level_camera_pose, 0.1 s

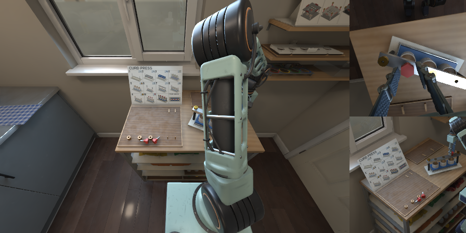R 331 514 447, 0 100 0, -99 0 -11, 43. Base. Camera 1561, 0 76 65, 100 0 0
R583628362500600500401500489043 B500500500

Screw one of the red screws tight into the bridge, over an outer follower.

R583628362500600500417500444043
